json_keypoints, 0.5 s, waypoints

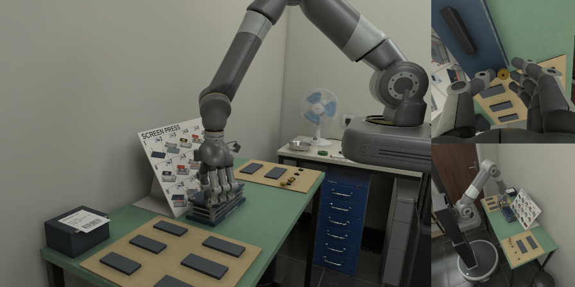R 503 205 98, 0 0 -100, -90 43 0, 30, tips 0 -28 176, 30 25 178, 0 25 178, -30 25 178. Base. Camera 89 968 481, 46 -85 -24, -88 -48 2
{"arm": {"points": [502.8, 205.2, 218.5, 525.4, 194.4, 98.5, 480.8, 215.9, 98.4], "thumb": [0.0, -27.7, 175.8], "index": [30.3, 25.0, 178.4], "middle": [0.0, 25.1, 178.4], "ring": [-30.3, 24.8, 178.3]}, "base": [0.0, 0.0, 0.000]}

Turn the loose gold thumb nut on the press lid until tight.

{"arm": {"points": [502.5, 205.5, 219.1, 514.7, 199.6, 99.2, 490.8, 211.3, 99.1], "thumb": [0.0, -17.1, 173.0], "index": [30.3, 16.6, 176.8], "middle": [0.0, 16.6, 176.3], "ring": [-30.3, 16.4, 176.7]}, "base": [0.0, 0.0, -0.001]}
